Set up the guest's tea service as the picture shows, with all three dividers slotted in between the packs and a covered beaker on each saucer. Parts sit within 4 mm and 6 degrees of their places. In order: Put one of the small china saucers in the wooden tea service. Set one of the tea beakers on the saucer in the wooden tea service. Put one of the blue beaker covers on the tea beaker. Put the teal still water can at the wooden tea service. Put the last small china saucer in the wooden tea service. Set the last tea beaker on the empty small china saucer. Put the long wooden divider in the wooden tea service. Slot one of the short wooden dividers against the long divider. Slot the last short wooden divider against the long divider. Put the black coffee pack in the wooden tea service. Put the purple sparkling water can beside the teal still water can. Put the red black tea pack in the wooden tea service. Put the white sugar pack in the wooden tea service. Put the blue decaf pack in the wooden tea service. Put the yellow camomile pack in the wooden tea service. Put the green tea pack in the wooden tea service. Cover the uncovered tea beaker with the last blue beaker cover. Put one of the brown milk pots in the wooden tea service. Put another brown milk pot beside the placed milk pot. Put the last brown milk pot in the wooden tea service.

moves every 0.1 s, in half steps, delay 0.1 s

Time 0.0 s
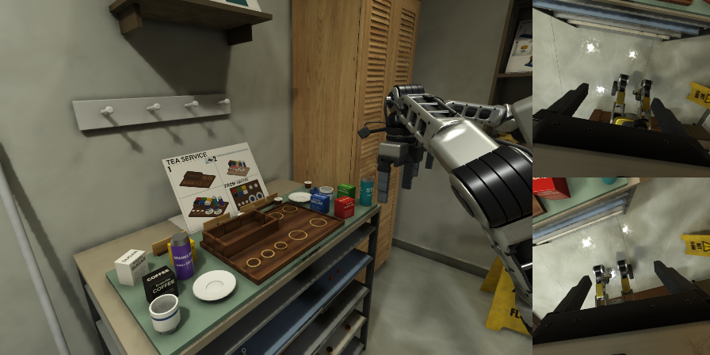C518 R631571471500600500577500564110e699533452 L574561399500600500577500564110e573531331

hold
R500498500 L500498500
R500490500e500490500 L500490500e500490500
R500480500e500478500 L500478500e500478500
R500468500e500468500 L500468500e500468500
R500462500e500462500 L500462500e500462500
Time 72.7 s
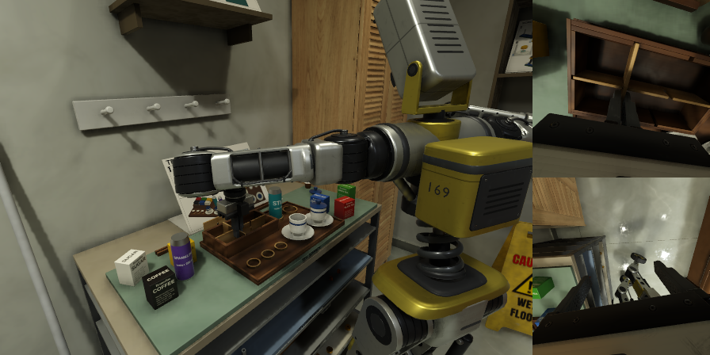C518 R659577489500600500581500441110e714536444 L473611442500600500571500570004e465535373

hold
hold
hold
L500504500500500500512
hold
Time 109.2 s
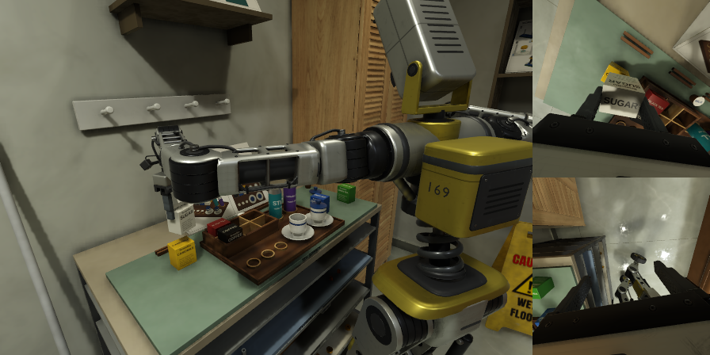C518 R659577489500600500581500441110e714536445 L438581427499600500546500589060e468532361

L615498569498518498500
L615500569500518498500
L613504567500520498500
Re502500500 L611508566500520498500e489506567
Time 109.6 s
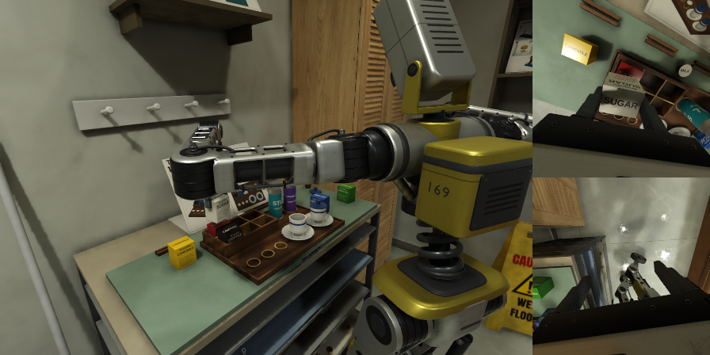C518 R659577489500600500581500441110e714536445 L462580441499600500557500582060e466534368

L609516566500518498500
L604530563500516498500
L597544555500516498500
L573544543500512498500
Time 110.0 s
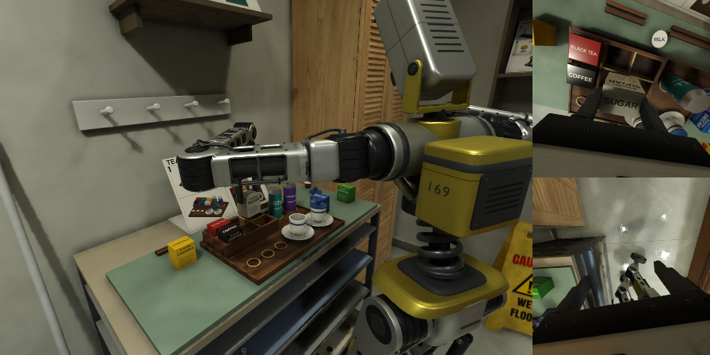C518 R659577489500600500581500441110e714536445 L484585455500600500568500574060e464536384

L546536527500508500500
L520520512
hold
L500500500
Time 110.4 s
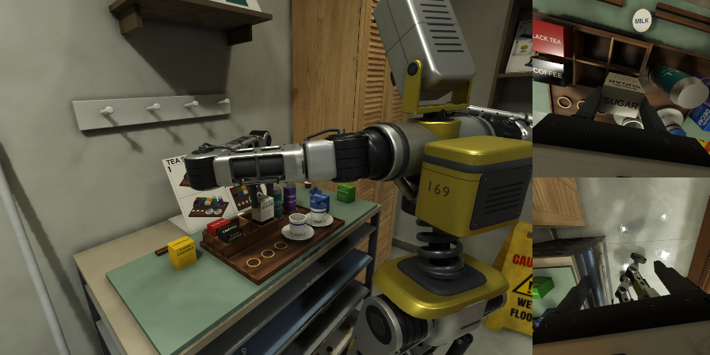C518 R659577489500600500581500441110e714536444 L493591460500600500571500570060e464539394

hold
hold
L498516500
L498534500
L500544498
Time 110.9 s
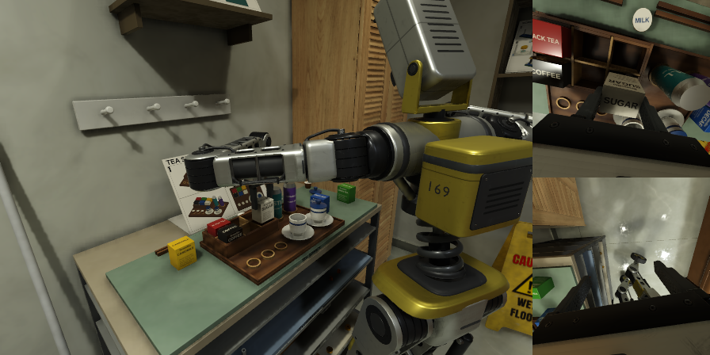C518 R659577489500600500581500441110e714536444 L493594460500600500571500570060e464540394

L502544498e500504500
L502540498
L500534500502498500500
L500524500
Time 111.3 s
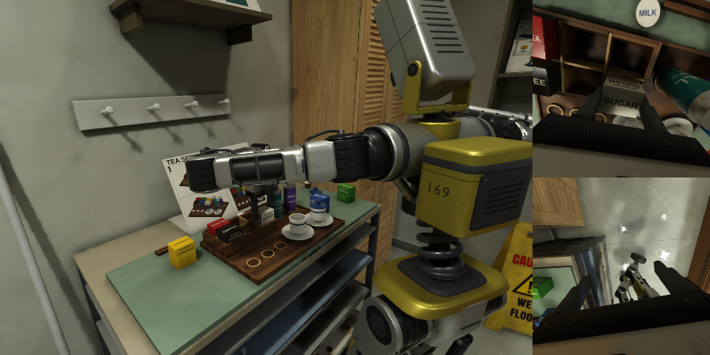C518 R659577489500600500581500441110e714537445 L493602460500600500571500570060e464541394

L500514500
hold
hold
L500504500500500500509
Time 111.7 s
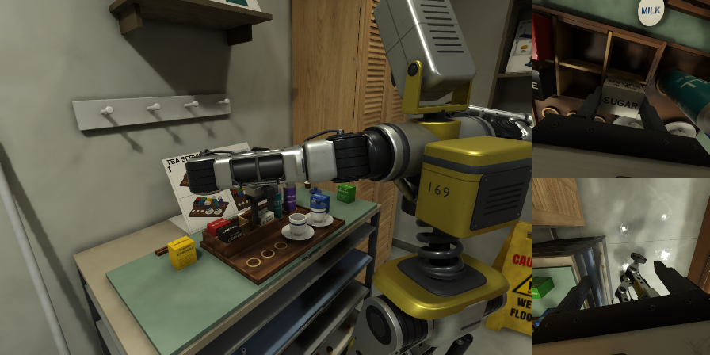C518 R659577489500600500581500441110e714536445 L493605460500600501571500571060e464542394

hold
hold
hold
L502484500
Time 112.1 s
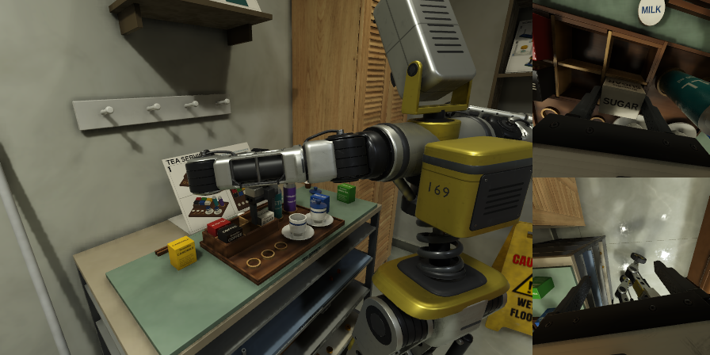C518 R659577489500600500581500441110e714536445 L493605460500600501570500571069e464542394

L502460500
L507432505
L516406511
L538400526
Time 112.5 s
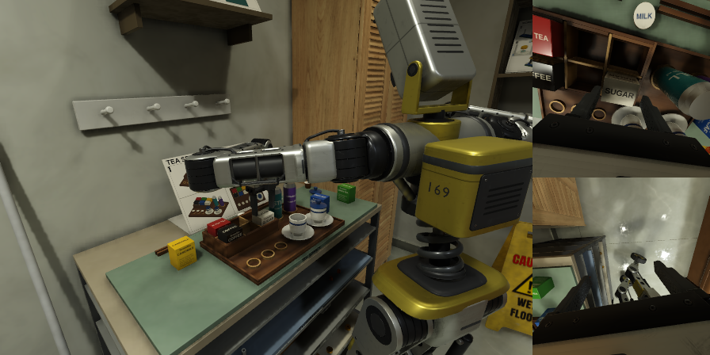C518 R659577489500600500581500441110e714536445 L494595460500600501570500571069e464540394

L561414542
L581448556498498500500e523484594
L591490567e535496605
L597522570500498500500e547508607
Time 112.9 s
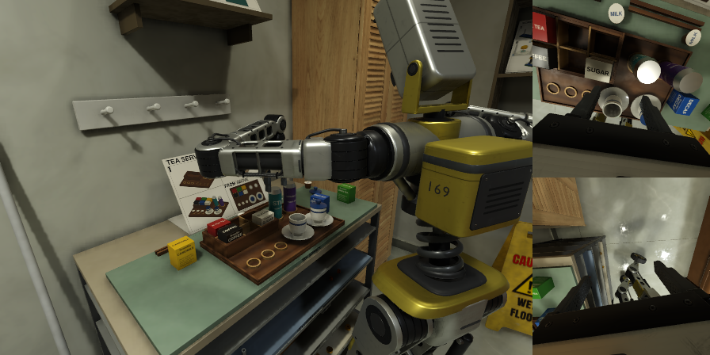C518 R659577489500600500581500441110e714536445 L508580470500600500570500571069e467537408

L599536568500498500500e554518600
L599538568500496498500e563516596
L597542568
L595542567502498500500
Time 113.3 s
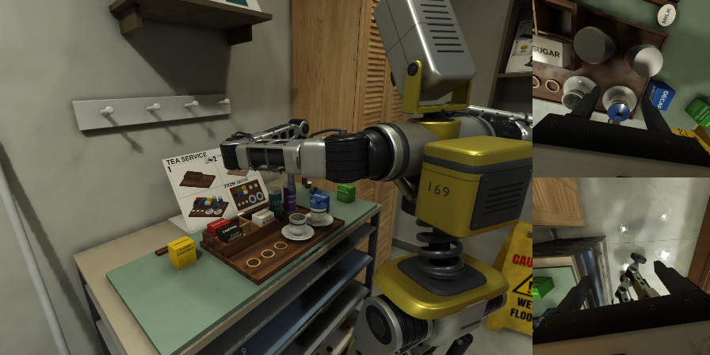C518 R659577489500600500581500441110e714536445 L529587485500600499568500573069e478539430

L593542565502498500500
L583536557502498498488
L559526542
L534516527
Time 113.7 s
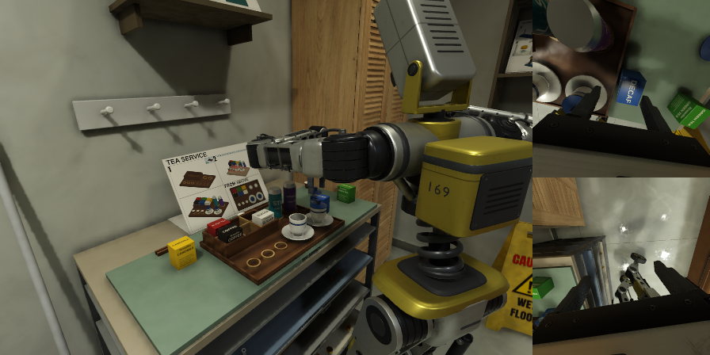C518 R659577489500600500581500441110e714536445 L547595497500600500567500574058e495543445

L514508511
L504502503
hold
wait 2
L498520500
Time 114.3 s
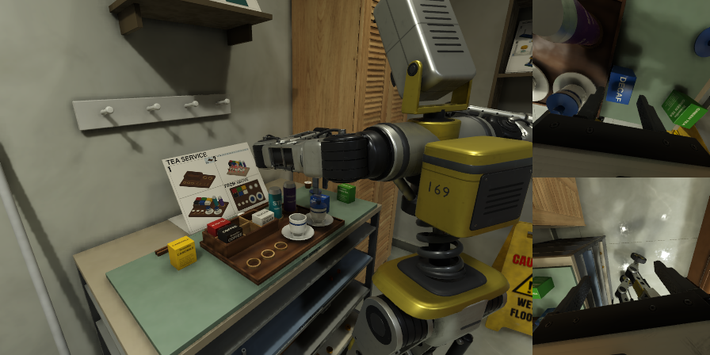C518 R659577489500600500581500441110e714536445 L550597500500600500567499574057e499544448

L496540499
L496550499e500516498
L498544500500498500497
L500528500
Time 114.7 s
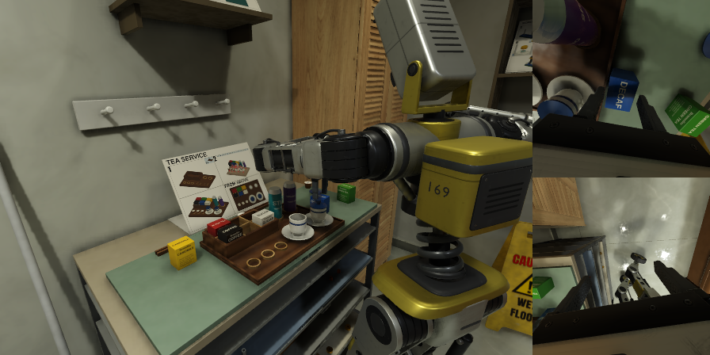C518 R659577489500600500581500441110e714537445 L550603500500600500568500574057e499547448

L502514500500500500497
hold
L500502500500500500497
hold
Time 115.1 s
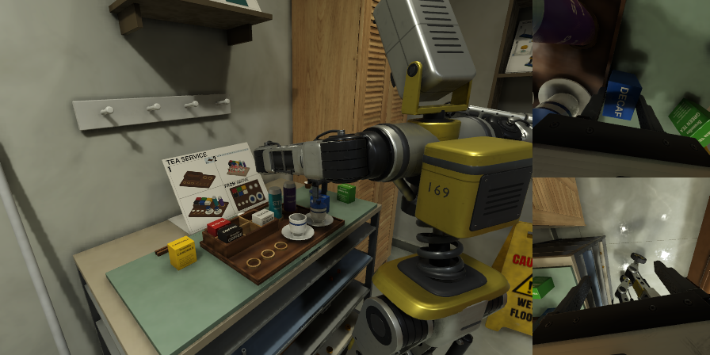C518 R659577489500600500581500441110e714537445 L550607500500600500567500574051e500549448

L500500498500500500497
hold
L500496500
L500474500
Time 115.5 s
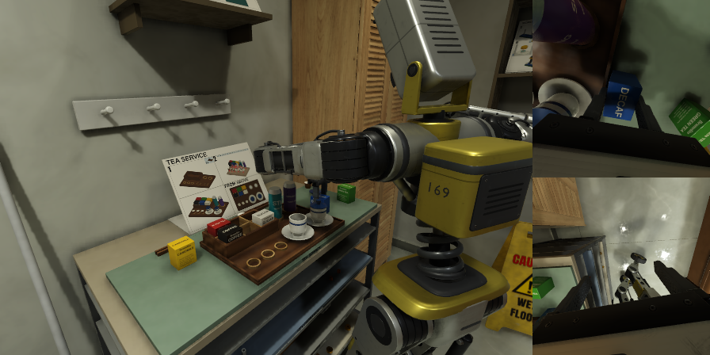C518 R659577489500600500581500441110e714537445 L550607500500600500567500574047e500549448

L498448500
L491424494500496500500
L482408488500488500500
L466398475500478500500
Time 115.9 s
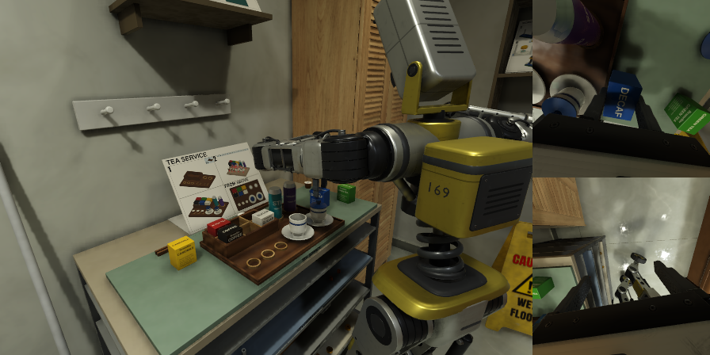C518 R659577489500600500581500441110e714537445 L549598499500600500566499575047e498545448

L450396462500468500500e453446470
L436402453500460500500e445450459
L427410445498456500500e443448448
L416432437498450500500e432452428
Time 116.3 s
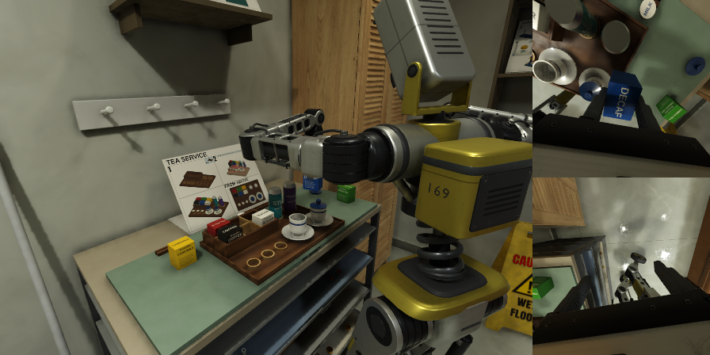C518 R659577489500600500581500441110e714537445 L540576492500600501549499587047e489535442

L407456431500442500500e431470415
L402480428498438500500e435490406
L400500426498438500500
L402516426498438500500
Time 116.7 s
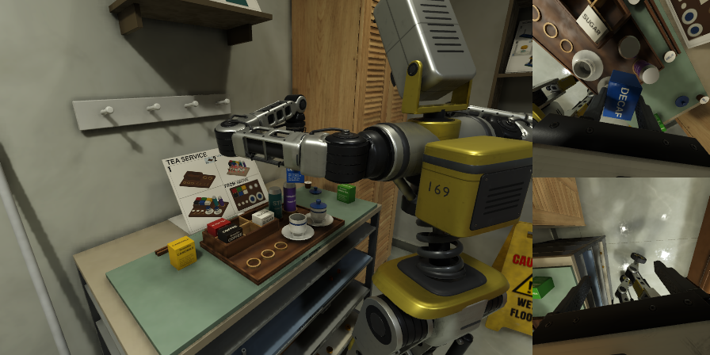C518 R659577489500600500581500441110e714537445 L521566478500600501510499599047e475528424

L402526426500438502500
L404540428500440502500
L407550431498442500500
L411554434498444500500
